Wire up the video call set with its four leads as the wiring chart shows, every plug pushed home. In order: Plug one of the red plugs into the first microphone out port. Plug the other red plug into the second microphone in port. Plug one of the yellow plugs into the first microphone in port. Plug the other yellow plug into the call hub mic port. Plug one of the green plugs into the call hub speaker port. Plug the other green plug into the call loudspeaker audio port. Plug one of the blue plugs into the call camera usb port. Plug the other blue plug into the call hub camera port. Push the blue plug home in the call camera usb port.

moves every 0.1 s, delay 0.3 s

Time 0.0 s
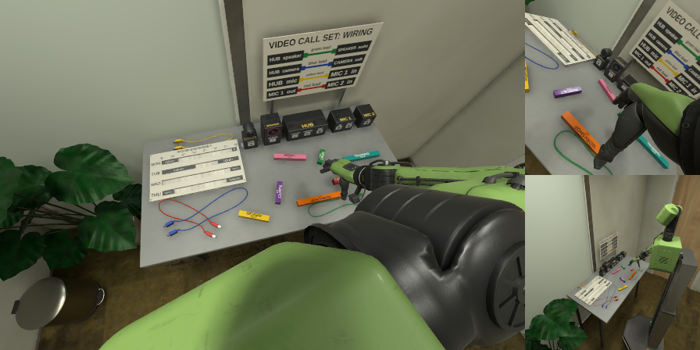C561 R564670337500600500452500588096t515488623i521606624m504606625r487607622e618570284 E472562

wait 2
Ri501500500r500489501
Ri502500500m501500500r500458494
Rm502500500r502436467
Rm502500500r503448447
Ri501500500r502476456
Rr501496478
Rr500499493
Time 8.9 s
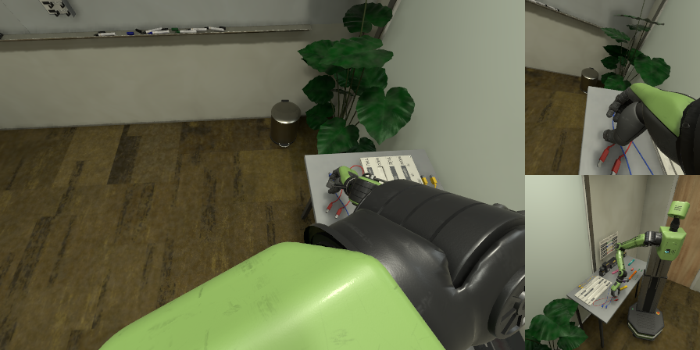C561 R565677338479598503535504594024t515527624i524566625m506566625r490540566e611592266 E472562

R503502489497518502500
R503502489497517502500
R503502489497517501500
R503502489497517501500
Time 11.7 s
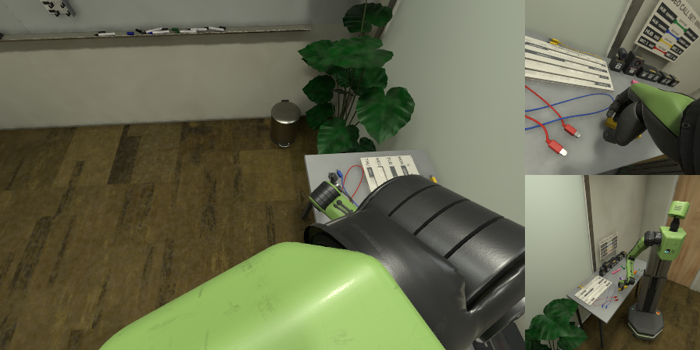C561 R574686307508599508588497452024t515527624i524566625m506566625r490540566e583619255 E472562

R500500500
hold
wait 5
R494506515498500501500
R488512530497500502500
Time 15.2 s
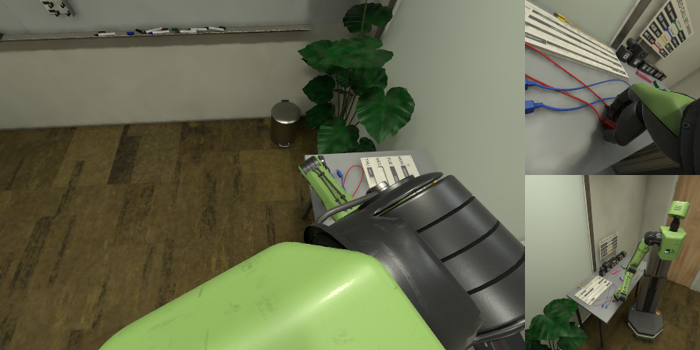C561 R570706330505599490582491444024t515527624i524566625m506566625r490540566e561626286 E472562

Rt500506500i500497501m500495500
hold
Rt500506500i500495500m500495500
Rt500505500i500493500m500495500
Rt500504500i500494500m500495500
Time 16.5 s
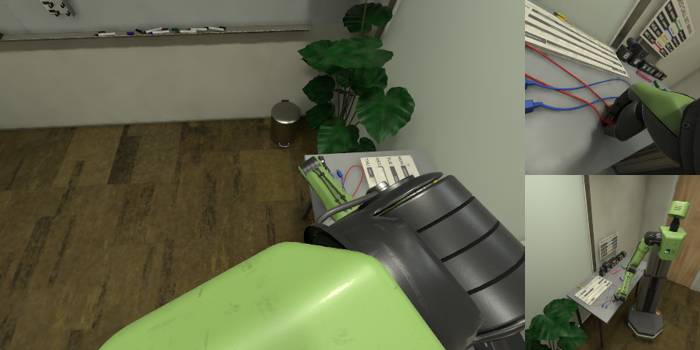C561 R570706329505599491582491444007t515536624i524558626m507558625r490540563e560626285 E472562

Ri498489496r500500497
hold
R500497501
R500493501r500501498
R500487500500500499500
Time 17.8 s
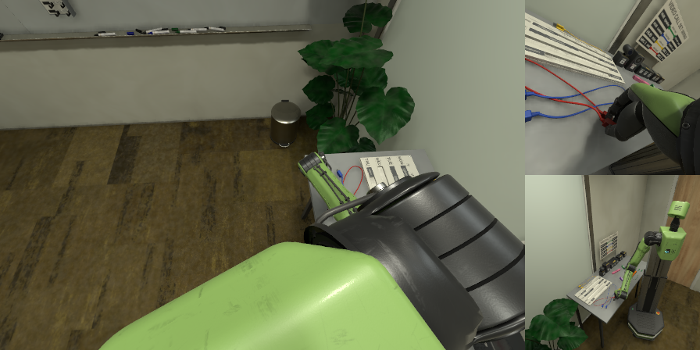C561 R570699329507599491583489445007t515536624i524558625m506558625r490542557e564626283 E472562

R504466525513490501500
R503463526514489501500
R503461526513489500500
R503460526513489500500
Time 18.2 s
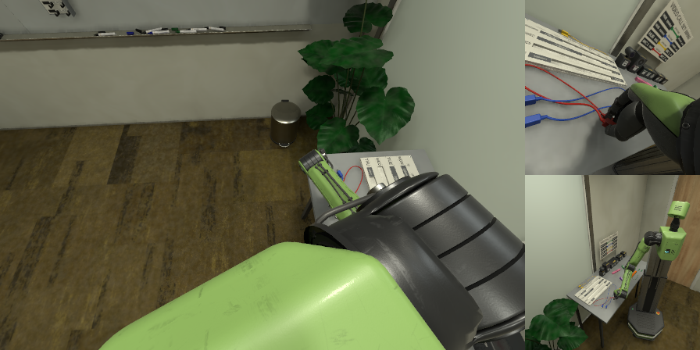C561 R570692335507600500586494449007t515536624i524558625m506558625r490543556e569624281 E472562

R503459526512490499500
R504459526512491498500
R505459525511492497500
R505459525511492497500
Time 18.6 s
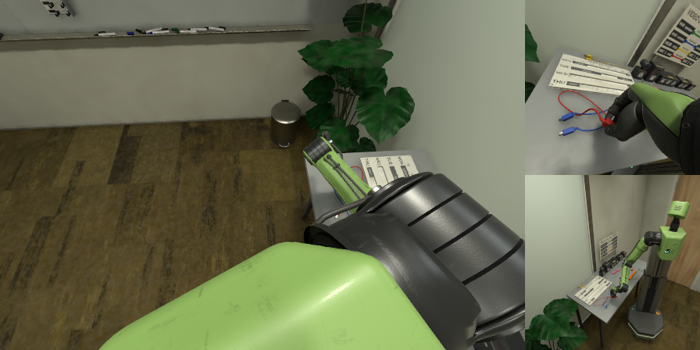C561 R571675347504598521593503464007t515536624i524558625m506558625r490543556e579619282 E472562

R503459525511493497500
R499458525511493498500
R493458523511493499500
R486460520511492501500
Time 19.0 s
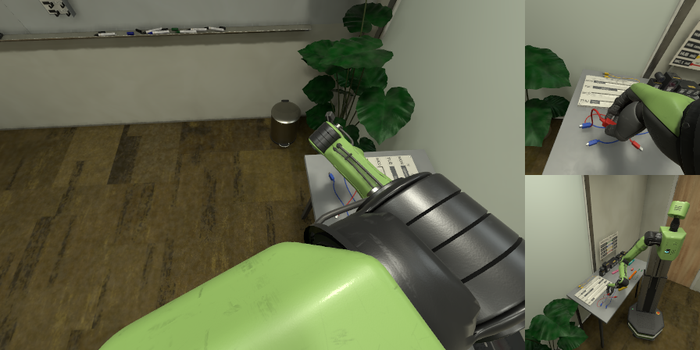C561 R573659358505593535597505475007t515536624i524558625m506558625r490543556e585615285 E472562

R478462517511492503500
R472465514511492506500
R467469510510492508500
R463472508510492510500
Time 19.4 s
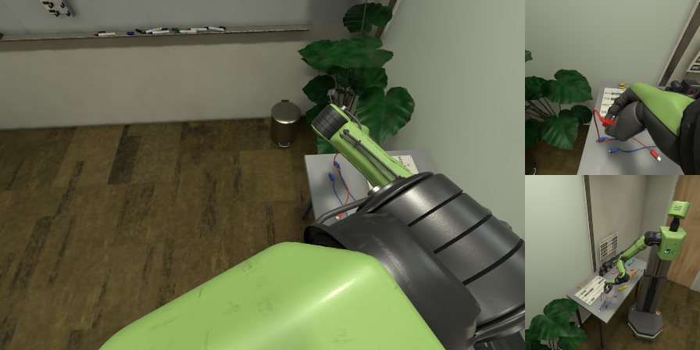C561 R568639369499585552599508489007t515536624i524558625m506558625r490543556e589609292 E472562

R459476506509492511500
R457481503508493513500
R459486501507493513500
R464491499505494511500
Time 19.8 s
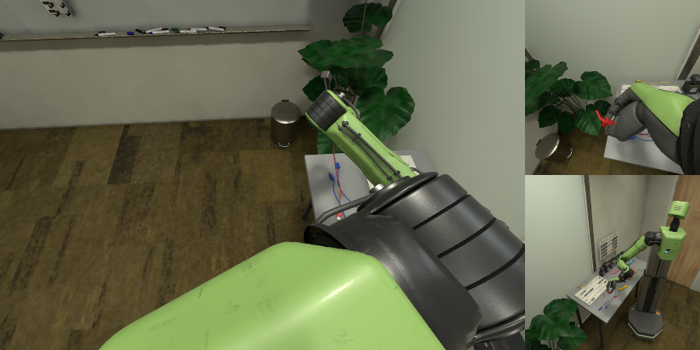C561 R553625374483575564598521502007t515536624i524558625m506558625r490543556e584611295 E472562

R472494498503496509500
R479496499502497507500
R487498499502498504500
R494499499501499502500
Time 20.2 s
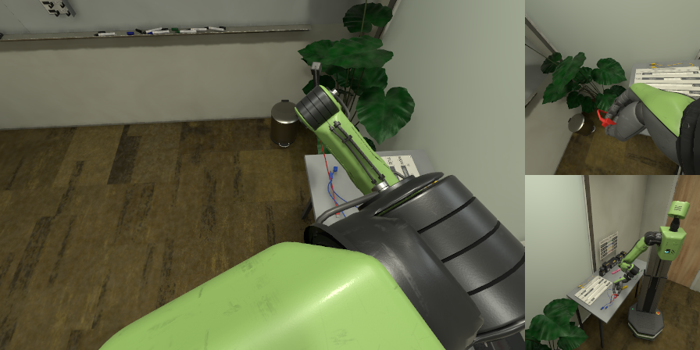C561 R537620374466566567593535513007t515536624i524558625m506558625r490543556e577616295 E472562

hold
hold
hold
hold
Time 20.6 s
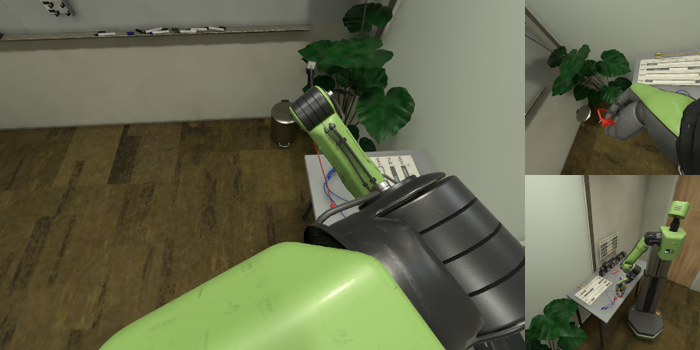C561 R531618374459562567589542516007t515536624i524558625m506558625r490543556e573618295 E472562

hold
hold
hold
B500500497
B500500489
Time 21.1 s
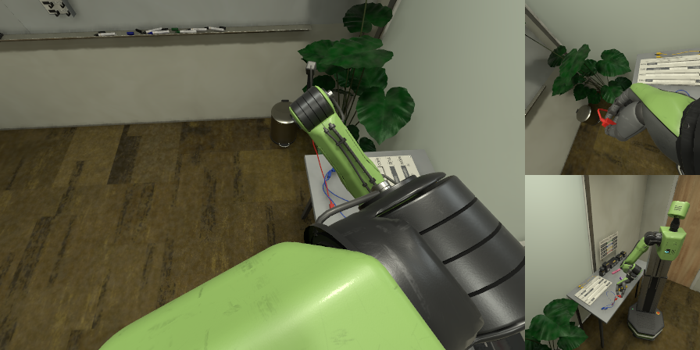C561 R531618374459562567589542516007t515536624i524558625m506558625r490543556e573618295 E472562

B500500476
B500500463
R501500499 B500500452
B500500443
R501500499 B500500435
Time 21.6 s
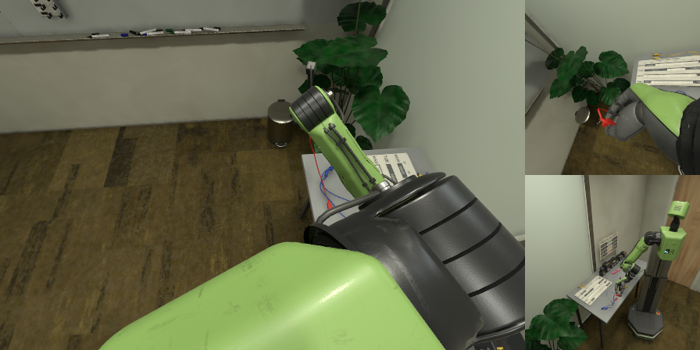C561 R531618374459562567589542516007t515536624i524558625m506558625r490543556e573618294 E472562

B500500429
B500500425
B500500423
B500500423
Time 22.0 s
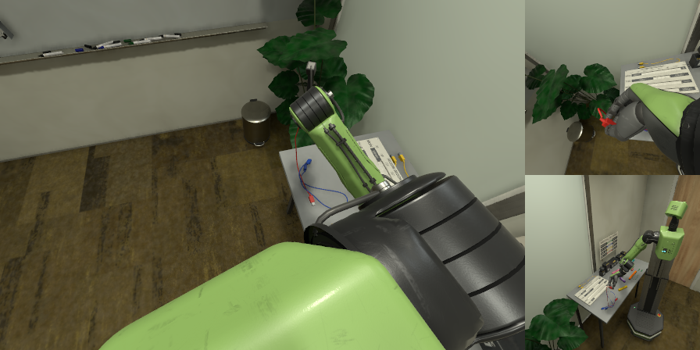C561 R531618373459562567589542516007t515536624i524558625m506558625r490543556e575618292 E472562

B500500426
B500500430
B500500438
B500500446
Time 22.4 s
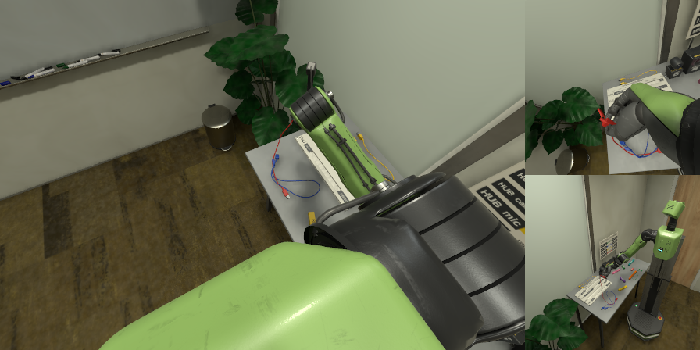C561 R531618373459562567589542516007t515536624i524558625m506558625r490543556e575618292 E472562

B501500456
B501500467
R499500501 B500500479
hold
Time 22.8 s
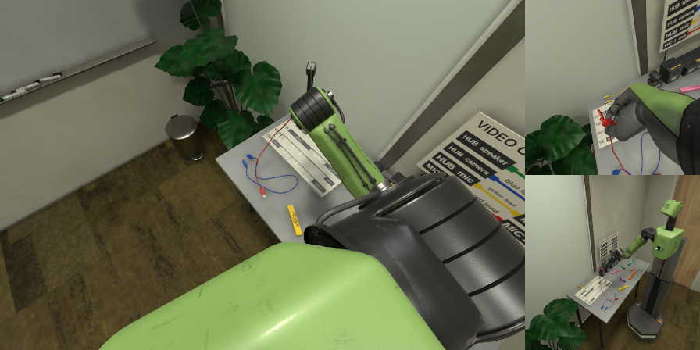C561 R531618373459562567589542516007t515536624i524558625m506558625r490543556e574618294 E472562

R499499500
hold
hold
hold
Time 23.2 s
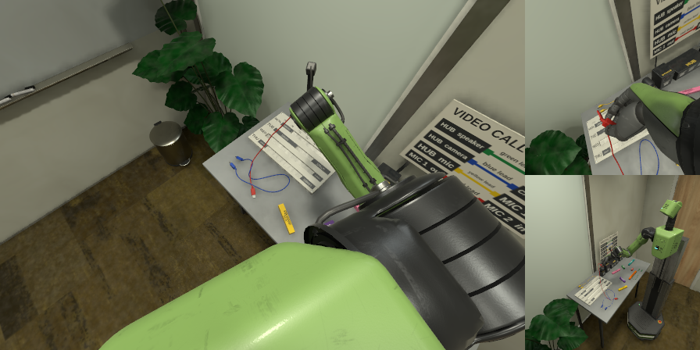C561 R531618374459562567589542516007t515536624i524558625m506558625r490543556e572618294 E472562

hold
hold
hold
hold
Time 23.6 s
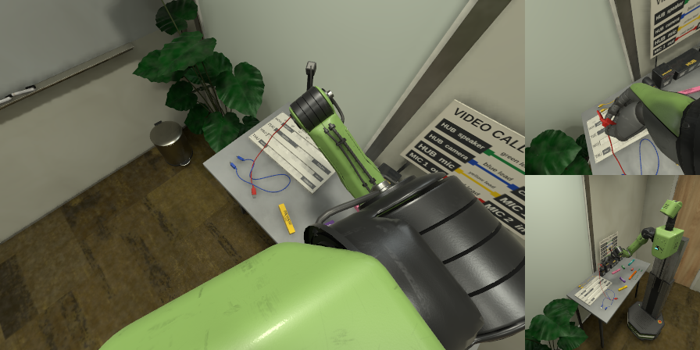C561 R531618374459562567589542516007t515536624i524558625m506558625r490543556e573618294 E472562

hold
hold
hold
hold
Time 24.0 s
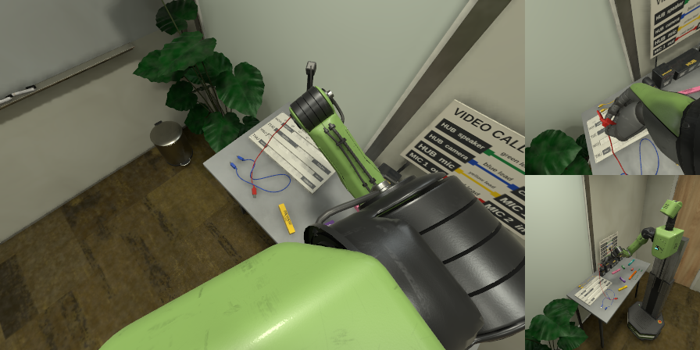C561 R531618374459562567589542516007t515536624i524558625m506558625r490543556e573618294 E472562

Ri497488496m500490496
R499499500
R494493501505500505500
R488485502510500510500
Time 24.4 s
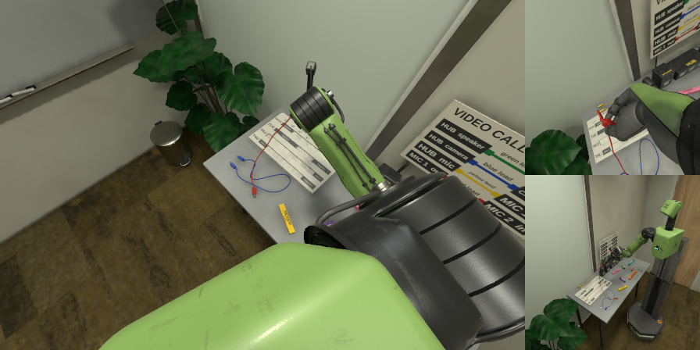C561 R531618374459562567589542516007t515536624i524558625m506558625r490543556e573618294 E472562

R486481502512500512500
R485479503512499513500
R485479503512499513500
R485479503512498514500
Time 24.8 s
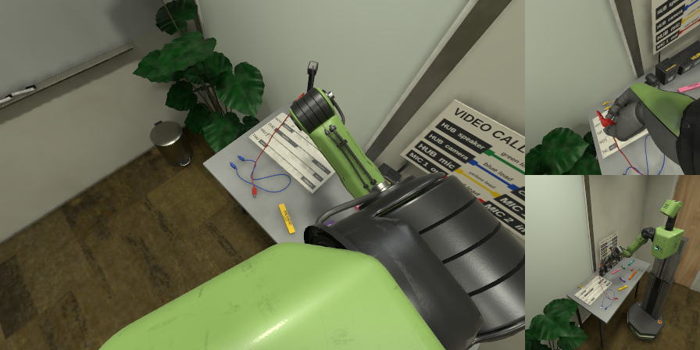C561 R528614374454551572585548521007t515536624i523558626m506558625r490543556e573618293 E472562

R485479502511498514500
R485478502511497513500
R485477503511497513500
R485476504511496513500
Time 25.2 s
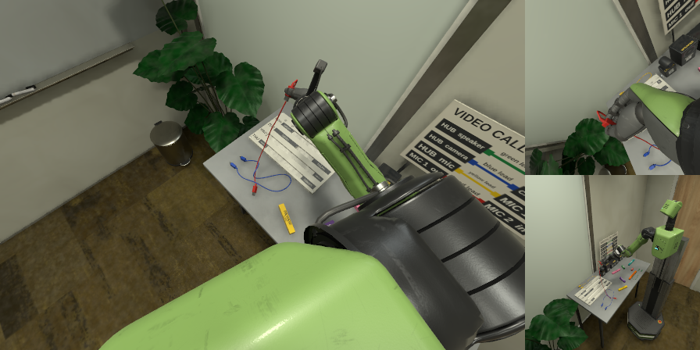C561 R521604376444527578573560532007t515536624i523558626m506558625r490543556e574618292 E472562

R485474504512495513500
R485473504512494512500
R485471503512493510500
R485469501513492509500
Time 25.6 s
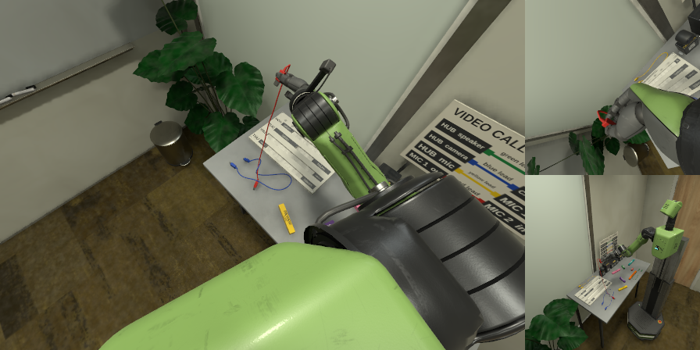C561 R514592377437502578559567545007t515536624i523558626m506558625r490543556e575618293 E472562

R483469499513492509500
R482471497513491509500
R481474494512491510500
R481477492510492511500
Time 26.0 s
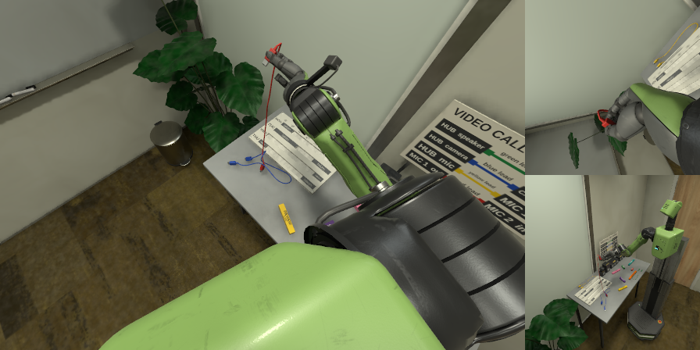C561 R507579378431478569542565563007t515536624i523558626m506558625r490543556e574617294 E472562

R480480490508493513500
R480484489507493514500
R480487488506493515500
R482489487505494516500
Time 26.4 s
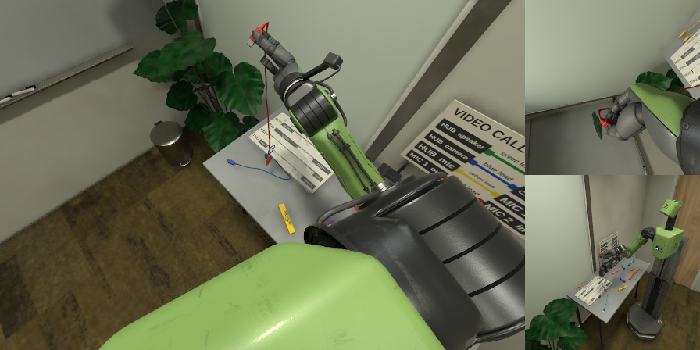C561 R499567375428457555524559577007t515536624i523558626m506558626r490543556e567621293 E472562

R483491487504495516500
R484493487504496516500
R486495488503497515500
R489497490502499514500
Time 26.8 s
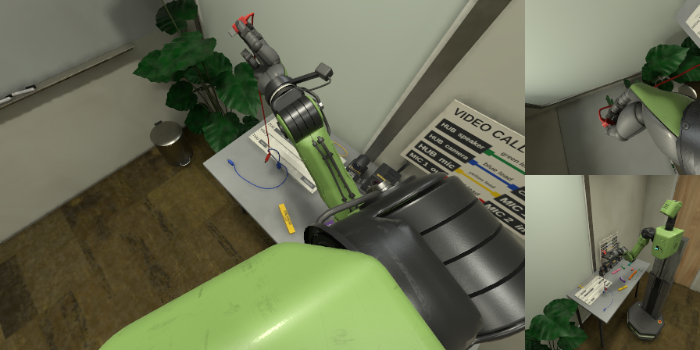C561 R491560369436437544503556583007t515536624i523558626m506558626r490543556e552628285 E472562

R492498492502499511500
R495499494501500508500
R497499496500500506500
R498499498500500504500
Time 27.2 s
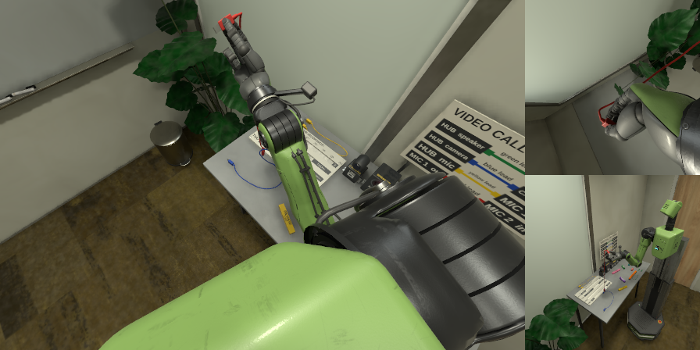C561 R486558364451423540488551585007t515536624i523558626m506558626r490543556e536631275 E472562

R499499499501500502500
hold
hold
hold
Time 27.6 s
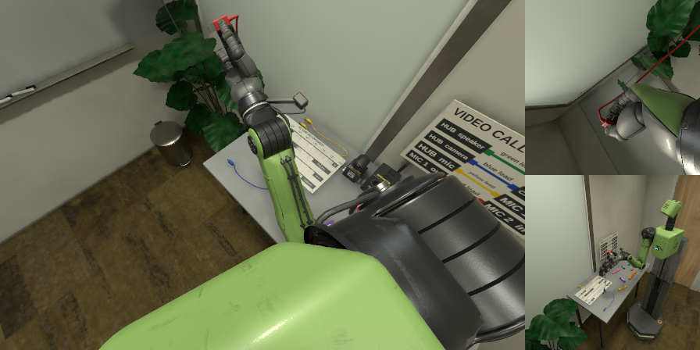C561 R485557362457419539484550585007t515536624i523558626m506558626r490543556e531631271 E472562

hold
hold
hold
R500499500
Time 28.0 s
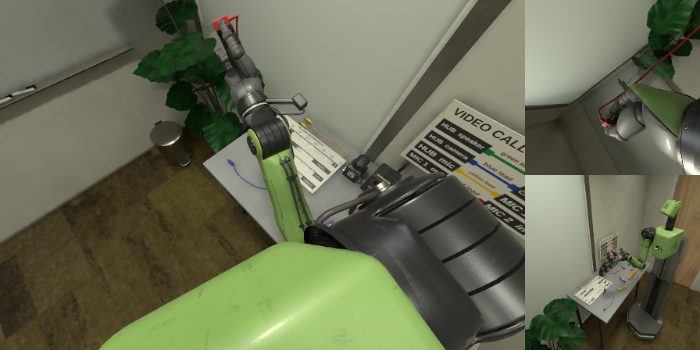C561 R485557362457418539484549586007t515536624i523558626m506558626r490543556e531631271 E472562

hold
hold
hold
hold
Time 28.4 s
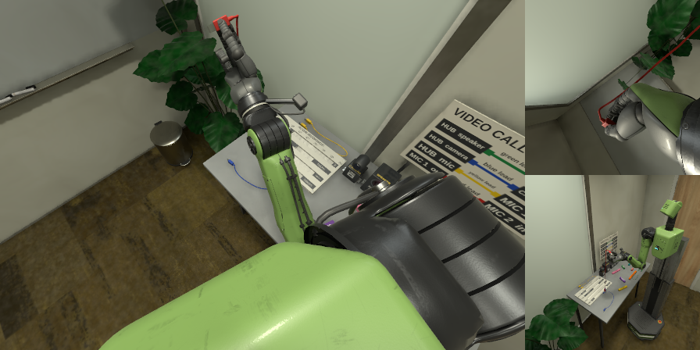C561 R485557362457418539484549586007t515536624i523558626m506558626r490543556e531631271 E472562

E511498
E537494
E570489
E602484
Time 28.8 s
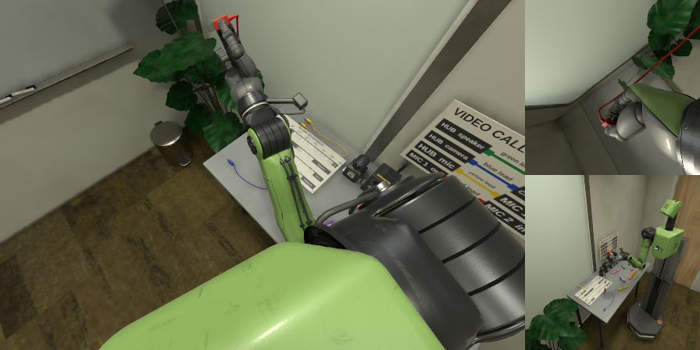C561 R485557362457418539484549586007t515536624i523558626m506558626r490543556e531631271 E472562

E622481
E627480
E615482
E589486
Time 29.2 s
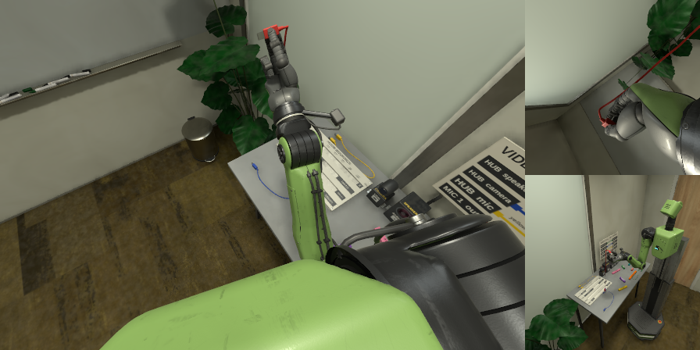C558 R524558361471418550511549586007t515536624i523558626m506558626r490543556e540632261 E490559

Rt502521492i499489496 E553491
hold
hold
hold
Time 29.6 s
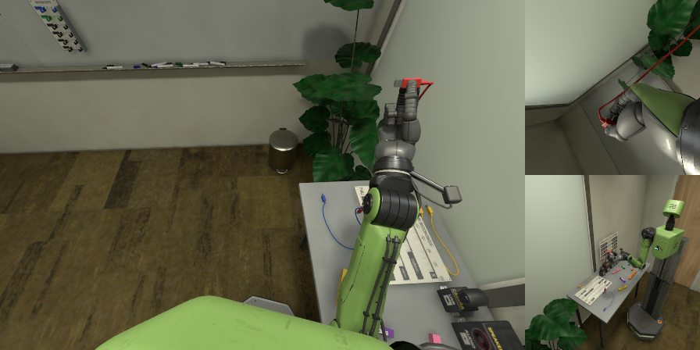C554 R575559340495418558546549574007t515536624i523558626m506558626r490543556e547633242 E515555

hold
hold
hold
E503501
E520506
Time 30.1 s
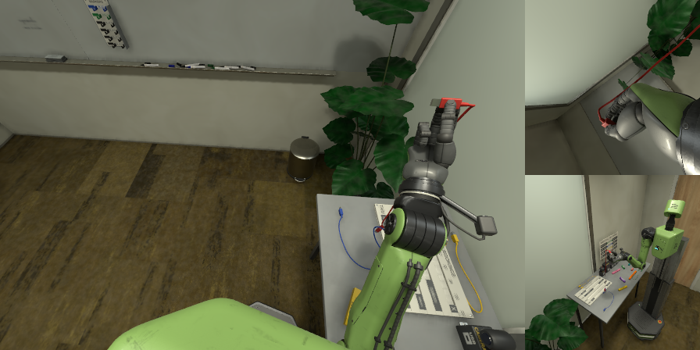C554 R583559333500418558553549569006t515536624i525557626m506558626r490543556e547633238 E520554

E549514
E583523
E612531
E629536
E631537
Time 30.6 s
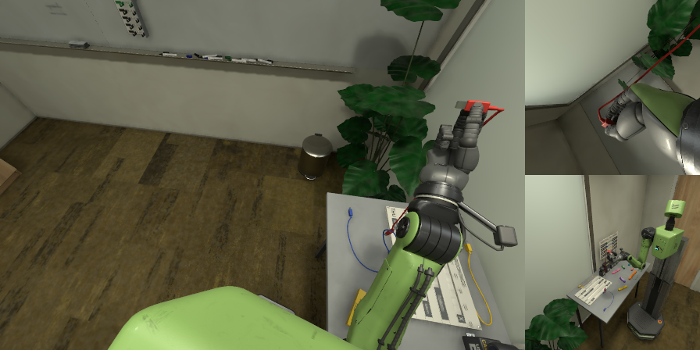C556 R599558319510418557563549560006t515536624i525557626m506558626r490543556e547632231 E530557

E617533
E589525
E552514
hold
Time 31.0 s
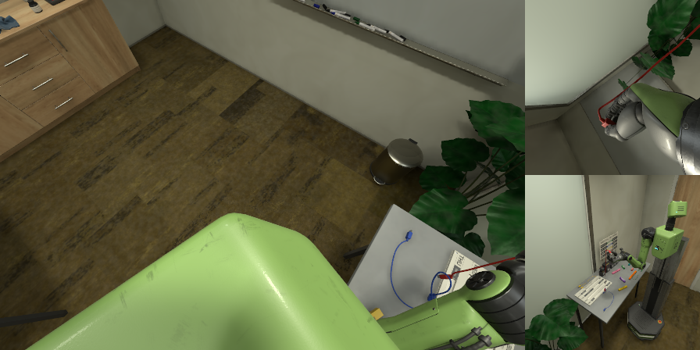C565 R628556260538418543585549517006t515536624i525557626m506558626r490543556e538630212 E561566

hold
hold
Rt503521492m499489495
hold
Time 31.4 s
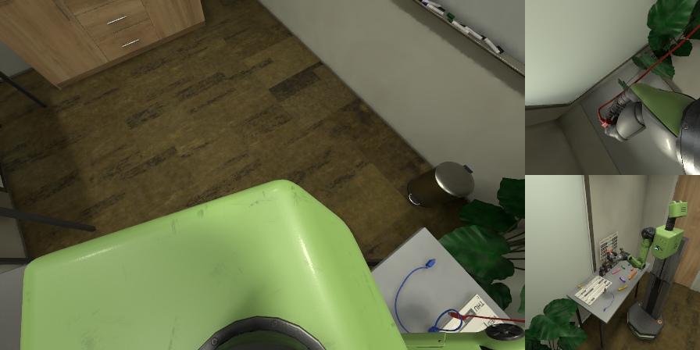C568 R630556238545418536587549502006t515536624i525557626m506558626r490543556e533630207 E571569

hold
hold
hold
hold
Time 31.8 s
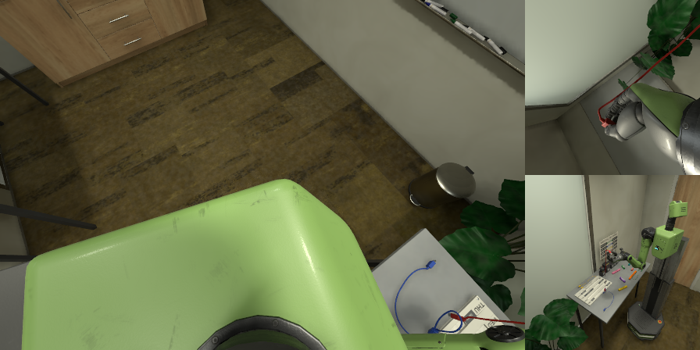C568 R630556238545418536587549502006t515536624i525557626m506558626r490543556e533630207 E572569

R505488499498500497500
R510477498496500494500
R513472497496500492500
R513473496496501492500
R510475496496501493500
R506480497497501495500t503522492i497488496
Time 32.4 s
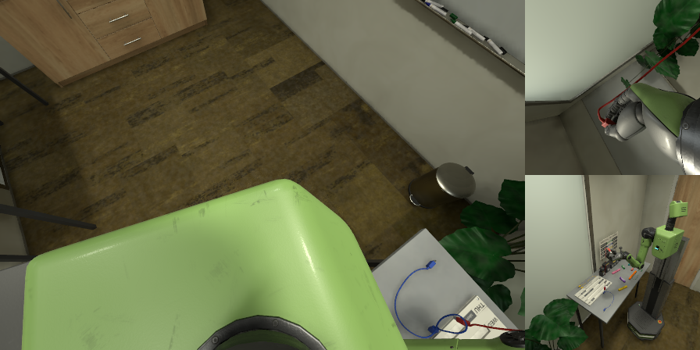C568 R633549238540417539590544500006t515536624i525557626m506558626r490543556e543628203 E572569

R503486498498501497500
R502491499499500498500
R501495500
hold
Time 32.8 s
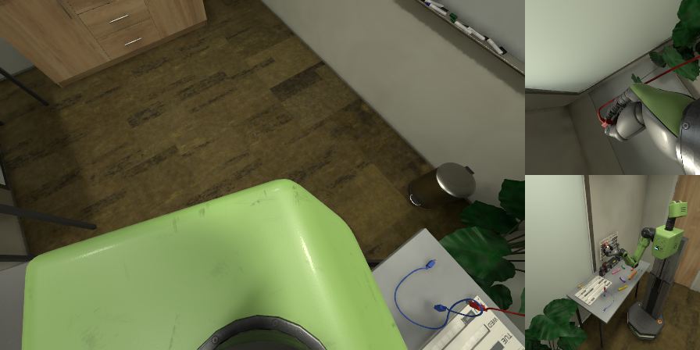C568 R636539236533416542594535497007t515536624i524557626m506558626r490543556e552625199 E572569

R500500501500500500500
hold
hold
hold
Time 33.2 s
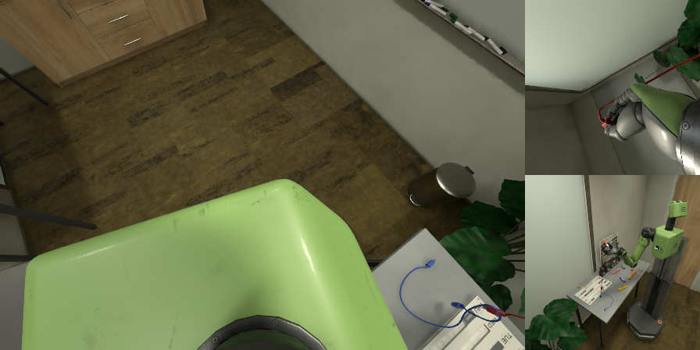C568 R637538236532415542594534497006t515536625i524557626m506558626r490543556e553625199 E572569

hold
hold
hold
hold
